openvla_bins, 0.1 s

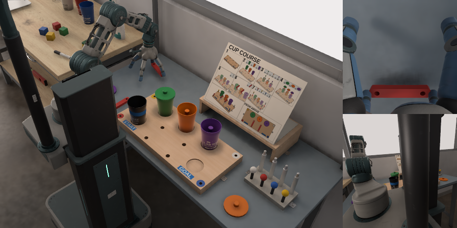R -141 -249 2058, -11 77 63, 28 -58 76, 160, tips 0 -97 156, 97 0 156, 0 102 153, -102 0 153. Base. Camera 1226, 0 -74 -68

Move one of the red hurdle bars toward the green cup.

117 138 119 128 135 135 255 128 128 128 128 128 128 128 127 128 129 128 128 128 128 128
